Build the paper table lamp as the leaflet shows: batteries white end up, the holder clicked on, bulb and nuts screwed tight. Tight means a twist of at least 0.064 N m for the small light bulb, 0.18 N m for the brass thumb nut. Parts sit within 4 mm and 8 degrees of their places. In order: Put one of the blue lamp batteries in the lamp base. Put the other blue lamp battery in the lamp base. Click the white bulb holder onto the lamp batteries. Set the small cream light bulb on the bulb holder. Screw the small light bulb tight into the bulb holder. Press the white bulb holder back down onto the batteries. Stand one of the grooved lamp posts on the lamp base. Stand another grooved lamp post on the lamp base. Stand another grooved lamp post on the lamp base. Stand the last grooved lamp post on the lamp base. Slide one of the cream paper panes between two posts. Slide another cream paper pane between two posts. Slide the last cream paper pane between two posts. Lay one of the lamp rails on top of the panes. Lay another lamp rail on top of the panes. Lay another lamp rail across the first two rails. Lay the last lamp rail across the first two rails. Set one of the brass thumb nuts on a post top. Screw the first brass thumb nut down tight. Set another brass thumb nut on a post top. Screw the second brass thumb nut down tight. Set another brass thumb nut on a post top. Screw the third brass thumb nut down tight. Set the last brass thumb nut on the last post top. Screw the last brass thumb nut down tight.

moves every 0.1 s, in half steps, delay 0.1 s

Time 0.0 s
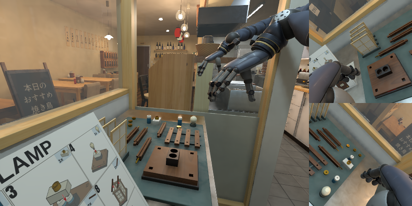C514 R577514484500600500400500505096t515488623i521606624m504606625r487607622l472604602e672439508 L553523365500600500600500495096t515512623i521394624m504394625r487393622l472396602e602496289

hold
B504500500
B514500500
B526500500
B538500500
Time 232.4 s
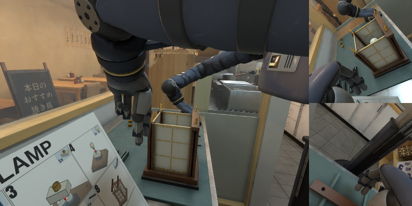C514 R539575432500600500596500472034t515523624i523571625m506571625r490540566l479539559e564510492 L490534321500600500495500400020t515471624i524435625m506436625r490460566l479461560e550492254

R500546500t501505500i500498500m500498500r500501499
R500552500t501500500i500501500m500501500r500501500
R498544501500498500500t500499500i500499500m500499500
R499526498r500500501
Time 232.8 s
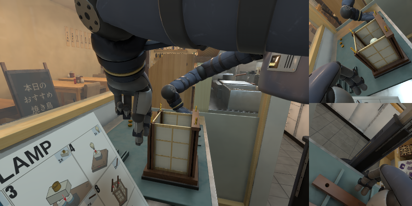C514 R539583432500600500596500472030t515525624i523571625m506571625r490540566l479539559e564514490 L490534321500600500495500400020t515471624i524435625m506436625r490460566l479461560e550492254

hold
hold
hold
Rt500505500i500496500m500496500
hold
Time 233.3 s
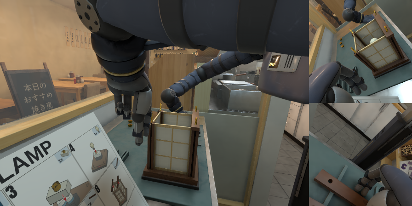C514 R539587432500600500596500473032t515523624i523570625m506570625r490540566l479539559e564515489 L490534321500600500495500400020t515471624i524435625m506436625r490460566l479461560e550492254

Rt500505500i500496500m500496500
Rt500504500i500496500m500496500
Rt500504500i500496500m500496500
Rt500504500i500495500m500496500
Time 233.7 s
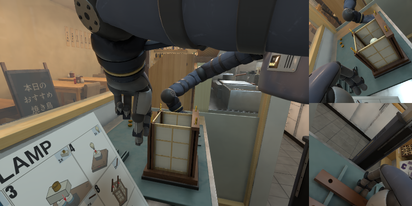C514 R539587432500600500596500473021t515529624i523565625m506565625r490540566l479539559e564515489 L490534321500600500495500400020t515471624i524435625m506436625r490460566l479461560e550492254

Rt500503499i500499499m500499499
Rt501511497i499496498m500496498r500500498l500501498
Rt502518494i499493497m500493497r500500497l501500497
Rt502519494i499491498m500492497r500500497l501501497
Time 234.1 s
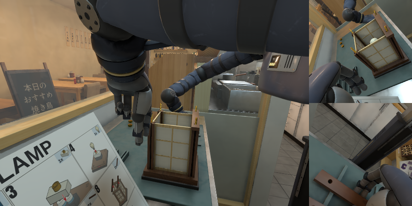C514 R539587432500600500596500473019t515530624i523564625m506564625r490540566l479539559e564515489 L490534321500600500495500400020t515471624i524435625m506436625r490460566l479461560e550493254

R502494499i499490498m500491497r500500497l501501497
R502482499i499490497r500500497
R500470500r500500497l500500498e497482508
R500464500r500500497l500500498
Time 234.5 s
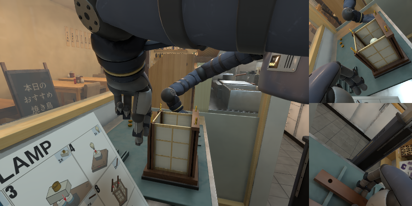C514 R539585431500600500596500473017t515531624i524563625m507563625r490540562l479540555e564514489 L490534321500600500495500400020t515471624i524435625m506436625r490460566l479461560e550492254

R500470500
R500486500r500501497l500501498
hold
hold
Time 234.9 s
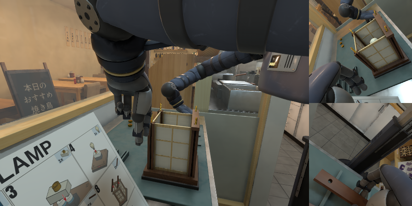C514 R539579432500600500596500473017t515531624i524563625m507563625r490541559l479540553e564511491 L490534321500600500495500400020t515471624i524435625m506436625r490460566l479461560e550492254

R493476490r499501499l500501499
R484448479
R475428469
R473418464r500501499
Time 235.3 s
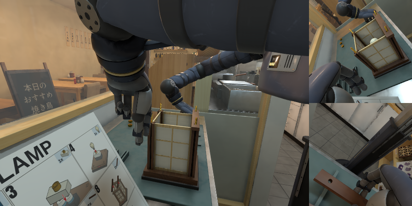C514 R537574429500600500596500473017t515531624i524563625m507563625r490542557l478542551e562510490 L490534321500600500495500400020t515471624i524435625m506436625r490460566l479461560e550492254

R470412461
R470410461e456470476
R470410463e456462474
R470412463e456450474
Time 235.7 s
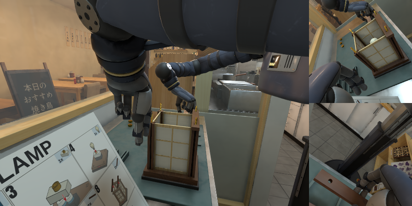C514 R531554421500600500596500473017t515531624i524563625m507563625r490543556l478542551e553505485 L490534321500600500495500400020t515471624i524435625m506436625r490460566l479461560e550493254

R471412460e454442470
R471412460500498500500e455432468
R465416456e456434460
R460426450e457434452
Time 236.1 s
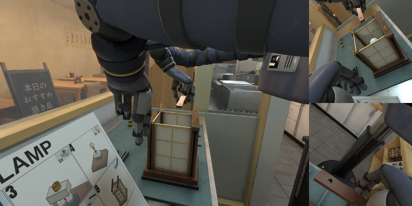C514 R524535412500600500596500473017t515531624i524563625m507563625r490543556l478542551e543492479 L490534321500600500495500400020t515471624i524435625m506436625r490460566l479461560e550493254

R453446438498500501500e454452435 Le500498500
R444466429e458472425
R440490424
R439510422501498502500
